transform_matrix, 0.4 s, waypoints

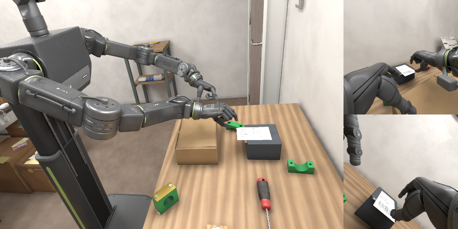R 695 -30 130, 63 -2 -78, 78 -1 63, 19, tips 13 16 105, 13 59 106, 5 36 62, -8 34 55, -18 33 50. L 607 91 141, 1 -68 -73, -95 21 -21, 53, tips 13 5 105, 13 -84 105, 5 -37 62, -8 -34 56, -18 -33 50. Base. Camera 673 -723 589, -23 83 -50, 97 17 -16
right matrix: 0.022 0.775 0.631 0.695 1.000 -0.014 -0.018 -0.030 -0.005 0.631 -0.775 0.130; gripper: 0.019; thumb: 0.013 0.016 0.105; index: 0.013 0.059 0.106; middle: 0.005 0.036 0.062; ring: -0.008 0.034 0.055; little: -0.018 0.033 0.050
left matrix: -0.299 -0.954 0.010 0.607 -0.698 0.212 -0.684 0.091 0.650 -0.212 -0.729 0.141; gripper: 0.053; thumb: 0.013 0.005 0.105; index: 0.013 -0.084 0.105; middle: 0.005 -0.037 0.062; ring: -0.008 -0.034 0.056; little: -0.018 -0.033 0.050
base: 0.000 0.000 0.000

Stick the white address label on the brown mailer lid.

right matrix: 0.022 0.776 0.630 0.696 1.000 -0.015 -0.017 -0.030 -0.003 0.630 -0.776 0.126; gripper: 0.013; thumb: 0.013 0.021 0.105; index: 0.013 0.055 0.105; middle: 0.005 0.037 0.062; ring: -0.008 0.034 0.054
left matrix: -0.298 -0.954 0.010 0.607 -0.699 0.211 -0.684 0.091 0.651 -0.211 -0.730 0.140; thumb: 0.013 0.006 0.104; index: 0.012 -0.083 0.105; middle: 0.005 -0.036 0.062; little: -0.017 -0.033 0.050
